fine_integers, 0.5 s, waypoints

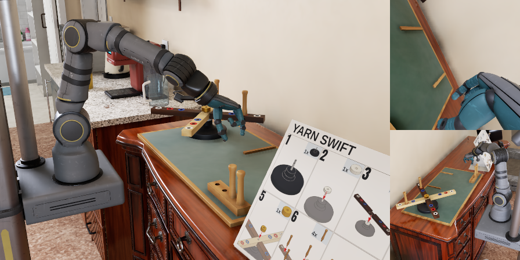R 412 -327 173, 11 -32 -94, 99 4 10, 24, tips 13 14 105, 13 65 105, 6 37 62. Base. Camera -118 -1275 565, 38 86 -33, 91 -41 -2
41236,-32666,17325,19765,20185,-2270,2426,1251,1384,10461,1322,6464,10491,557,3676,6197,0,0,0

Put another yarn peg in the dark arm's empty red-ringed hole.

37349,-38850,14736,20567,19441,-2418,2471,1235,1397,10461,1326,6469,10489,558,3694,6176,-3,-1,0
